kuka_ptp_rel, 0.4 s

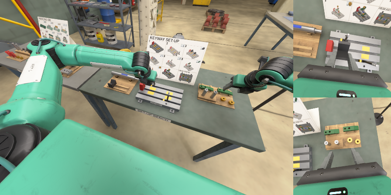R joints 101 55 -101 111 -109 69 57, 640 -263 172, 47 3 -88, 7 -100 0, 60. L joints 93 49 -96 123 -118 79 78, 569 186 141, 47 0 -88, -1 -100 0, 36. Torso joints 640. Base. Camera 127 27 565, 59 23 -78, 36 -93 0

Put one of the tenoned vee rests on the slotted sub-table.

R: PTP_REL {A1 1.03, A2 0.03, A3 1.24, A4 -0.12, A5 1.60, A6 1.56, A7 -0.85}
L: PTP_REL {A1 1.73, A2 -12.93, A3 -0.16, A4 -5.45, A5 1.68, A6 2.98, A7 6.74}
L: GRIP(0.0)
SET_torso({t1 -16.5})
